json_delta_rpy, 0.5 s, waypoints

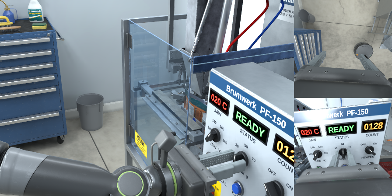R 535 -701 229, 100 -1 1, -1 -100 0, 24. L 471 640 422, 0 0 -100, 0 -100 0, 110. Camera 193 -1101 600, 35 83 -44, 92 -39 1

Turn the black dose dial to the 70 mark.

{"right": {"position": {"x": -0.5, "y": 0.0, "z": -0.2}, "grip": 0.00}, "left": {"position": {"x": 0.0, "y": -0.1, "z": -0.1}, "rotation": {"roll": 0.0, "pitch": -0.1, "yaw": 0.0}}}
